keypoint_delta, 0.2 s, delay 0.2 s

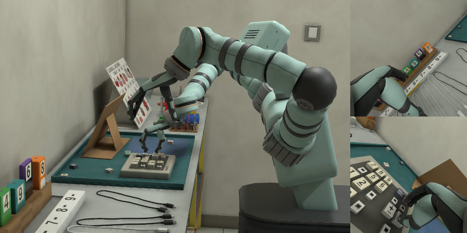R -65 555 1958, -9 100 1, -98 -9 15, 25, tips 10 22 103, 18 59 105, 3 60 105. L -42 300 1352, 0 100 0, 100 0 -8, 81, tips 13 10 103, 18 -89 104, 3 -90 105. Base. Camera 616, 1 22 98, 100 -3 0

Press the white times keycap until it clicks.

R502486515506502497486498508t505492502i500503500m500503500 L496500503501499499501499499 B500500500
